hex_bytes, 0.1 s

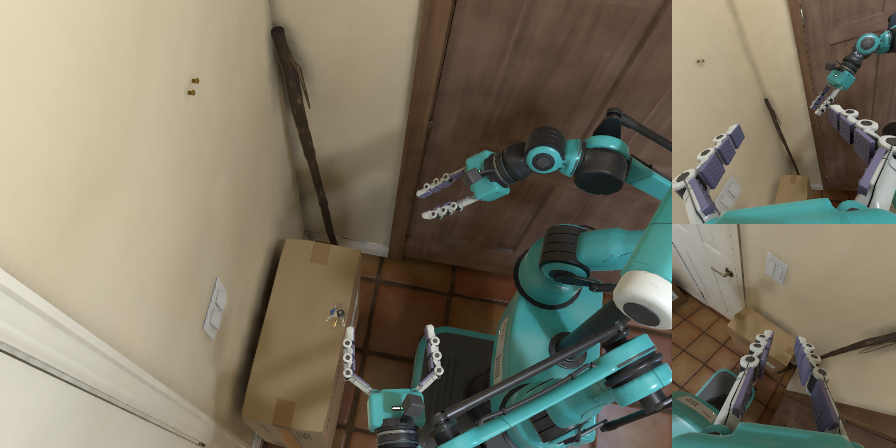R 166 1231 579, -72 69 -7, -19 -10 98, 33. L 67 1085 285, -3 7 100, 100 5 3, 116. Camera 2655, -2 92 40, 100 2 0

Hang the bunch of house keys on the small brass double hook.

7967F591A8757DB796B63800800800800800800000
